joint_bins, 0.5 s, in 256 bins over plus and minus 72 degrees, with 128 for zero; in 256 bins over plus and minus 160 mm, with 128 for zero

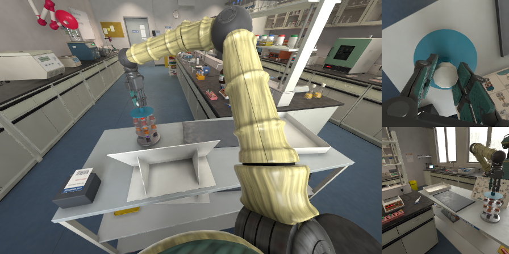R joints 136 26 37 81 -44 -75 -85, 848 -227 286, 0 0 -100, -92 -40 0, 37. Torso joints 594. Base. Head -37 36. Camera 120 -54 608, 65 -49 -59, -60 -80 0

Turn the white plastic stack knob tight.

135 117 109 128 147 136 216 59 127 128 128 128 128 128
